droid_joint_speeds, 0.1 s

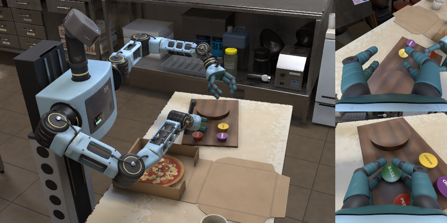R joints 57 -2 -77 85 56 -42 89, 413 278 43, 14 83 -54, 99 -17 0, 9, tips 19 -17 131, 19 9 129, -19 27 133, -19 -26 134. L joints 85 98 -87 102 -43 49 -150, 499 391 145, 59 -59 -55, -71 -71 0, 55, tips 19 36 131, 19 -36 131, -19 -37 131, -19 36 131. Torso joints 567. Base. Camera 805 -1103 961, -31 80 -51, 94 33 -5

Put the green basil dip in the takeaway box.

[0.16, 0.02, 0.15, 0.17, 0.07, -0.24, 0.11, 0.95, 0.000, 0.000, 0.000, 0.000, 0.000, 0.000, 0.000, 0.000, 0.000, 0.000, 0.000, 0.000, 0.00, 0.01, 0.00, 0.02, 0.00, -0.01, 0.01, 0.51, 0.000, 0.000, 0.000, 0.000, 0.000, 0.000, 0.000, 0.000, 0.000, 0.000, 0.000, 0.000, 0.000, 0.000, 0.000, 0.00]
